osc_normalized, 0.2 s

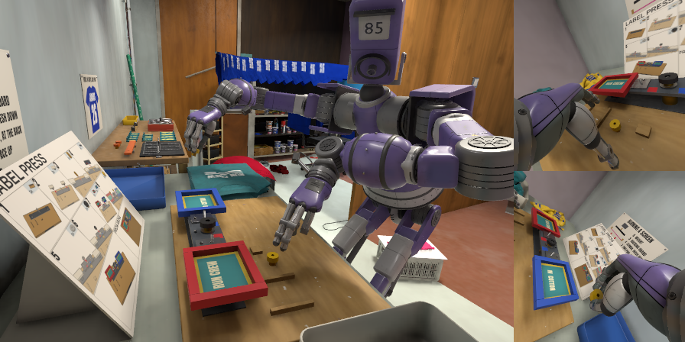R 600 -225 200, 35 -2 -94, 81 50 29, 17, tips 15 28 124, 23 61 125, 7 60 125, -10 43 56. L 549 163 81, 34 -3 -94, -78 -57 -27, 96, tips 15 13 123, 23 -105 124, 7 -106 125, -10 -40 69. Base. Camera 916 589 390, -53 -80 -29, -84 54 3

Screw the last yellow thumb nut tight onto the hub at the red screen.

[0.000, 0.000, 0.000, 0.000, 0.000, 0.000, 0.96, 0.000, 0.000, 0.000, 0.000, 0.000, 0.000, 0.000, 0.000, 0.000, 0.000, 0.000, 0.000, 0.034, -0.004, -0.021, 0.010, 0.088, 0.014, -0.88, -0.004, -0.049, 0.005, 0.000, 0.075, 0.003, 0.000, 0.056, 0.000, 0.000, 0.000, 0.000, 0.000, 0.000, 0.000]
